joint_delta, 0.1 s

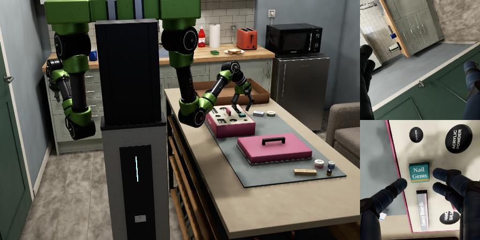R joints 52 5 120 -23 -91 -151, 313 -587 123, -1 0 -100, -2 100 0, 37, tips 0 -28 145, 12 26 147, -12 26 147. L joints 26 -3 142 0 -109 -48, 500 350 247, 89 -10 -45, -36 45 -82, 126, tips 0 75 145, 12 -74 147, -12 -74 147. Torso joints 688. Base. Camera -1489 11 827, 92 -13 -38, -15 -99 -2

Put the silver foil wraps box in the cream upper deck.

R500501500500499499499t500500500i500500500m500500500 L500501501500497500500 T501 B500500500
